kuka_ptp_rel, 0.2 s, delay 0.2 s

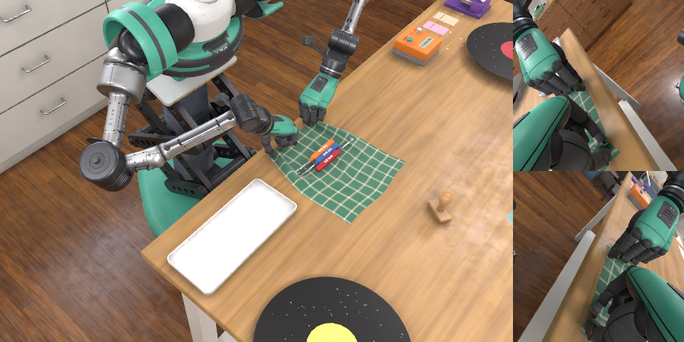R joints 62 53 -47 127 85 -74 -29, 425 -76 815, 11 -1 -99, 3 100 0, 6, tips 14 30 124, 16 58 125, 6 43 74, -10 40 66, -22 39 60. L joints 102 60 -89 126 99 -54 -30, 423 66 815, 9 1 -100, 1 100 1, 1, tips 15 -34 124, 16 -56 125, 6 -44 74, -10 -40 66, -22 -39 60. Torso joints 129. Base. Camera 982 -756 1773, -44 47 -77, 73 68 0

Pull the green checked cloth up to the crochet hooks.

R: PTP_REL {A1 2.20, A2 -1.63, A3 0.53, A4 -2.55, A5 2.75, A6 -2.69, A7 0.29}
R: GRIP(0.0)
R: SET_thumb({thumb_x 0.6, thumb_y 2.7, thumb_z 0.0})
R: SET_index({index_x 0.6, index_y -3.8, index_z -0.3})
L: PTP_REL {A1 0.74, A2 -1.53, A3 1.39, A4 -2.78, A5 3.77, A6 -2.62, A7 -0.79}
L: GRIP(0.4)
L: SET_thumb({thumb_x -0.2, thumb_y -1.1, thumb_z 0.6})
L: SET_index({index_x -0.3, index_y 1.4, index_z 0.0})
